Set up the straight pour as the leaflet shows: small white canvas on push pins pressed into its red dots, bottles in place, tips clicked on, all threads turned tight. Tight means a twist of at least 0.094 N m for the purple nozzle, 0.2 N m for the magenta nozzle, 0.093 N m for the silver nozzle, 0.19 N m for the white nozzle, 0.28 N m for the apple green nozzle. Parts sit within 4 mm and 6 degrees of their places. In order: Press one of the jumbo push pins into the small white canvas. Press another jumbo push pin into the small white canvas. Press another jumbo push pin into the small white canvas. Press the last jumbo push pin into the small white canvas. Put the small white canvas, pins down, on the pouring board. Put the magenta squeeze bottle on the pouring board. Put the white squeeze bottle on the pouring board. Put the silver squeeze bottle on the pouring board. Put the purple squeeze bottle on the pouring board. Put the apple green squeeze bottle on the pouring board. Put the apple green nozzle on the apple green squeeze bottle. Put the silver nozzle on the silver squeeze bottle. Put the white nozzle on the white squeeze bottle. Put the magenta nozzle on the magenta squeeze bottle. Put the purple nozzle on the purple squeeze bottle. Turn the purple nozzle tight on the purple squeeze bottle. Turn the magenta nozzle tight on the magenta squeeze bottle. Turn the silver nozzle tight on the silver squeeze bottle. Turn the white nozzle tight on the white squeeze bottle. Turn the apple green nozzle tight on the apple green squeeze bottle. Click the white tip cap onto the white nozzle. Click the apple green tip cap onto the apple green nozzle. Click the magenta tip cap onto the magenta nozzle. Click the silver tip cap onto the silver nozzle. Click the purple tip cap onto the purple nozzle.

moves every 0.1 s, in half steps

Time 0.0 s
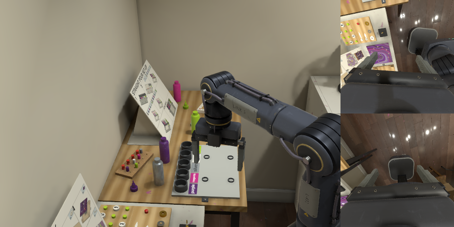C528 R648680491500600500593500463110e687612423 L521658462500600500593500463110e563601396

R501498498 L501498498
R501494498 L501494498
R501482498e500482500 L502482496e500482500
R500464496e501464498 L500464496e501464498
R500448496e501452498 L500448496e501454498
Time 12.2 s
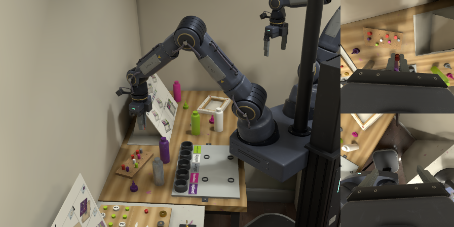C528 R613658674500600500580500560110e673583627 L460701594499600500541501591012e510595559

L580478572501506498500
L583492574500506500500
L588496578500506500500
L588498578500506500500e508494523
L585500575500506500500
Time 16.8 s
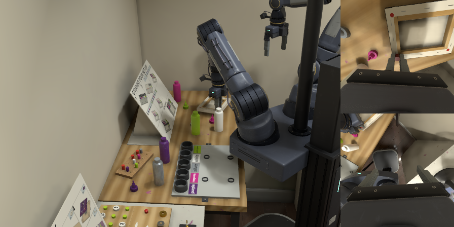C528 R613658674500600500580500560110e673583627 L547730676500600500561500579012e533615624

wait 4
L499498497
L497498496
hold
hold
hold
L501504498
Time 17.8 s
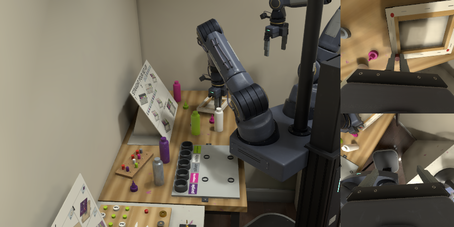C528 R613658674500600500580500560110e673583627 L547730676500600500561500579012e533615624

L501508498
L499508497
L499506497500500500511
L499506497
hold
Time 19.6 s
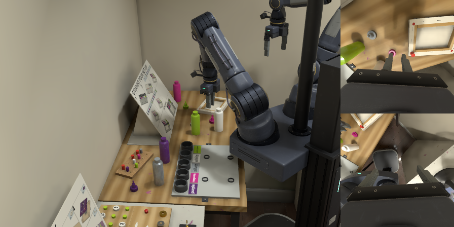C528 R613658674500600500580500560110e673583627 L534718664500600500558500582023e525604609

L427446428500494500500
L424446426500494500500
L427448428498494499500
L427448428498494499500
L427454428497494501500
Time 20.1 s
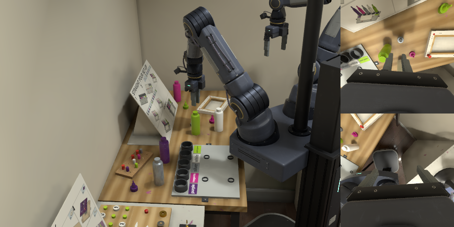C528 R613658674500600500580500560110e673583627 L517706647500600500554500584023e519594587

L425464424499492502500
L420478421500492500500
L419488418500492500500
L419496418500492500500
L417498417500492500500
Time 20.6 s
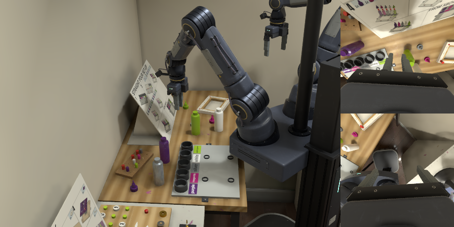C528 R613658674500600500580500560110e673583627 L495699626500600500548500588023e517590570

L417500417499494502500
L420500421499494502500
L421506422500492500500
L420514421498492499500
L421526422500492500500
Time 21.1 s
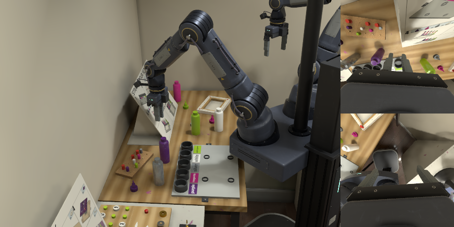C528 R613658674500600500580500560110e673583627 L476700607500600500542500591023e514591561

L425536424499494502500
L423542423499492502500
L425542424499494502500e457536484
L425542424500492500500
L427542425500494500500
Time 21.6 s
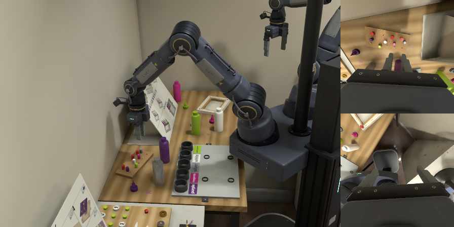C528 R613658674500600500580500560110e673583627 L454711585500600500536500593023e504599557

L427540428499494502500
L429542429501494503500
L441542441501494503500
R503500499 L459538458500496500500
L476528476
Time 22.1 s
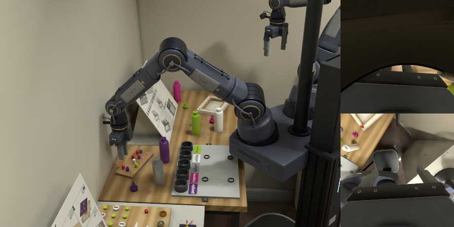C528 R613658674500600500580500560110e673583627 L438722570500600500532500595023e494611554

L490518488499498502500
L499508497
L503502499
hold
hold
hold
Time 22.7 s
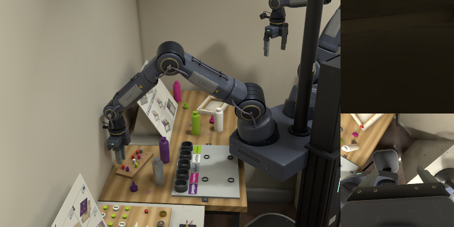C528 R613658674500600500580500560110e673583627 L436725568500600499531501595023e492613554

hold
L504496500
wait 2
L504498500
hold
L503498499
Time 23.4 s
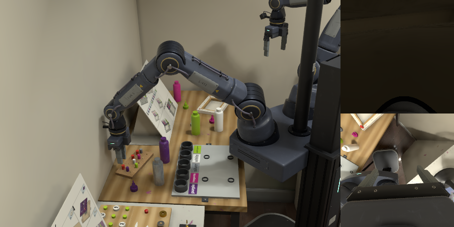C528 R613658674500600500580500560110e673583627 L437725568500600499531501595023e492613554

L503504499
L504514497
L505524498503500499500
L505532498
L503532499
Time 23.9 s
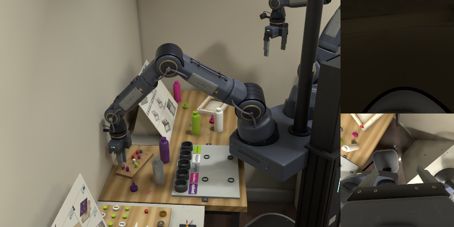C528 R613658674500600500580500560110e673583627 L437730568500600500531500595023e491616554

L503526499
L503512499
L503504499
hold
hold
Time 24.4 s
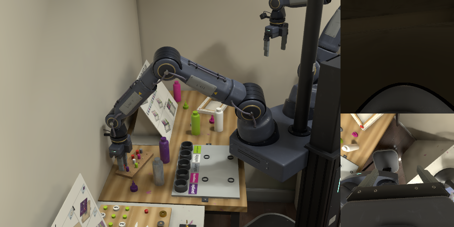C528 R613658674500600500580500560110e673583627 L437734568500600500531500595023e489618554

L503498499500500500477
hold
hold
hold
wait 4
L502490501
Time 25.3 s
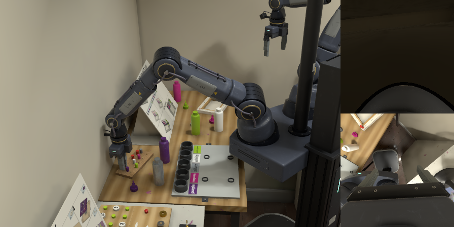C528 R613658674500600500580500560110e673583627 L437734568500600500531500595012e489618554

L504480502
L511466508
L521452516
L536442530500502500500
L552436543
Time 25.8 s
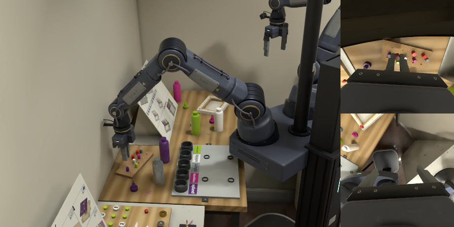C528 R613658674500600500580500560110e673583627 L442723573500600501532499595012e494611555

L566436555500504500500
L572440561
L577454564500504500500
L579470565
L584484572501504498500
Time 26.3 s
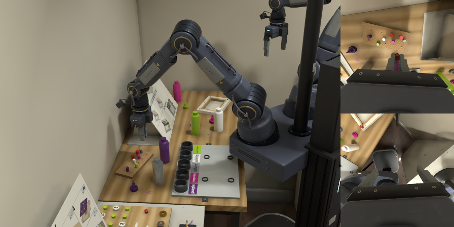C528 R613658674500600500580500560110e673583627 L461712589500600500534500594012e506598559

L586494573501504498500
L586498573500504500500e517486523
L585498575500504500500
L580498576500504500500
L579498582
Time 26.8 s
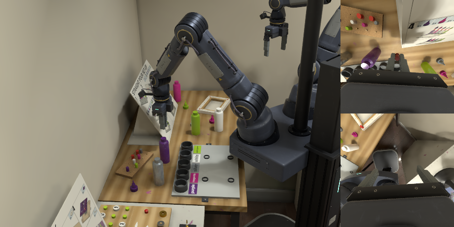C528 R613658674500600500580500560110e673583627 L482711609500600500537500593012e511594566

L571498583500504500500
L567498587
L564500588501504498500
L563500590501504498500
L562502592500504500500
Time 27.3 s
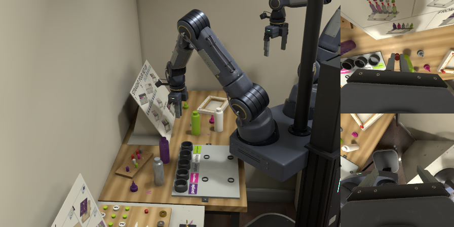C528 R613658674500600500580500560110e673583627 L499712632500600500540500592012e514595581

L557506589500504500500
L553512592
L550518594502504501500
L548522598502504501500
L548522598502504501500
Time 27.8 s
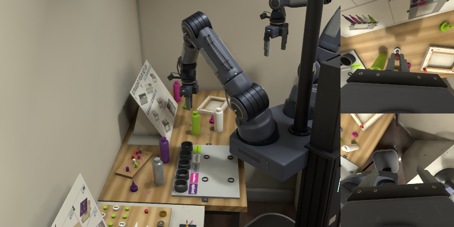C528 R613658674500600500580500560110e673583627 L511716657500600499543501590012e518601600

L546522597503504499500e514548571
L546524597503504499500e517552570
L545524594500504500500e522554570
L545524590
L536526573502502501500
